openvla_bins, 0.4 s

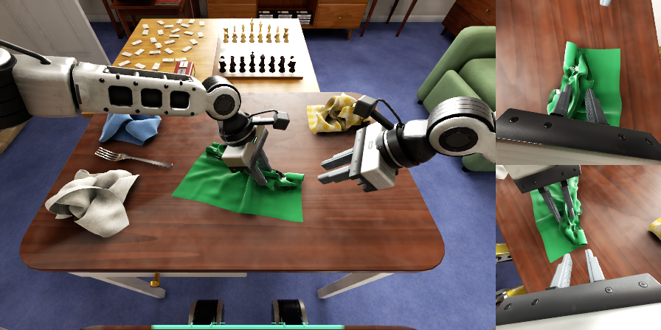R 160 13 456, -53 30 79, 37 -76 54, 26. L 37 21 516, 41 64 65, -34 77 -54, 26. Base. Head 0 54. Camera 1260, 0 -58 -81

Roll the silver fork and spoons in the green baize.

128 128 128 128 128 128 60 128 129 128 129 127 129 45 128 128 128 128 128
